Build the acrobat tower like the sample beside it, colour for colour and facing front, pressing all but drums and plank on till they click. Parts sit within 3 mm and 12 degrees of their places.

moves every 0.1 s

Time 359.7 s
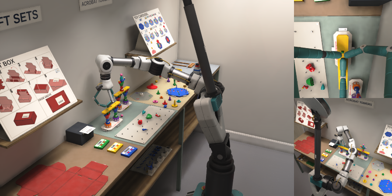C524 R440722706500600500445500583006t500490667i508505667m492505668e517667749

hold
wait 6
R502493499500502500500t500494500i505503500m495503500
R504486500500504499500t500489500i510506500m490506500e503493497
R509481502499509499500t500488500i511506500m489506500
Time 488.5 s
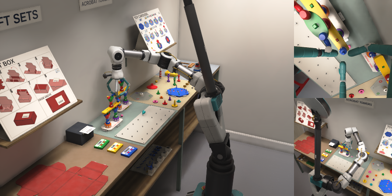C524 R455717734500600500501500600024t500481667i516510667m484509667e532665774

R500516499
R500522499500502499500
R500522499
R501515499
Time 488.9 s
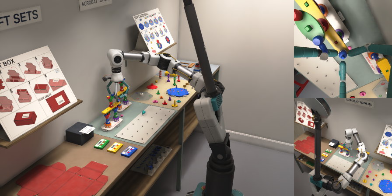C524 R455722734501600500502500600024t500481667i516510667m484509667e531667775

hold
hold
Rt500502500i498498500m503499500
Rt500505500i496497500m504498500
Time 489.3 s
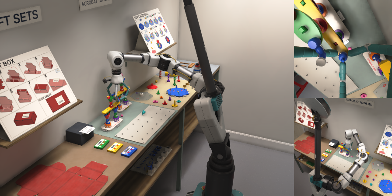C524 R455725734501600500502500600023t500482667i516509667m485509668e531668775

Rm504498500
Rt500505500i496498500m504498500
Rt500501499i498499499m502499499
Rt500503498i495497497m505497497
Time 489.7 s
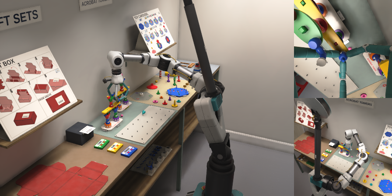C524 R455724734501600500503500600016t500486668i513508668m487507668e531668775

Rt500503497
hold
hold
R501493499t500503499
